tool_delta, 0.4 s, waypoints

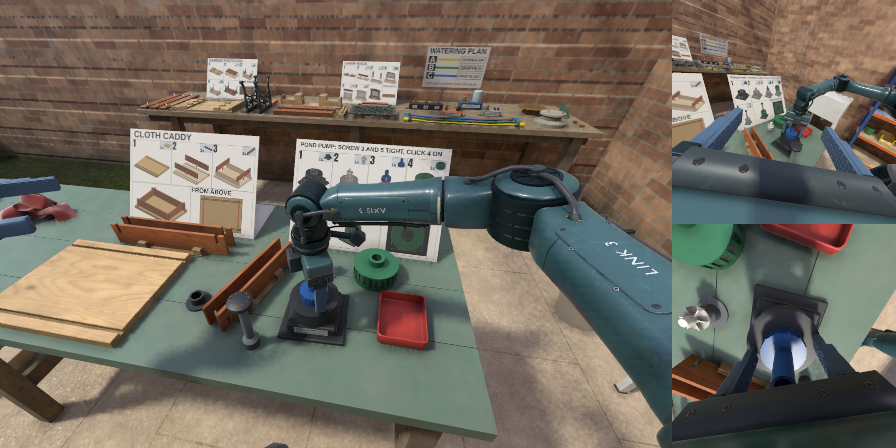R -44 451 392, 0 100 0, 33 0 -94, 77. L -399 197 320, 89 7 46, 46 -2 -89, 110. Base. Camera 1339, 0 59 81, 100 0 0

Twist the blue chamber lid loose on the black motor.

R500500500500500501465 L500500500
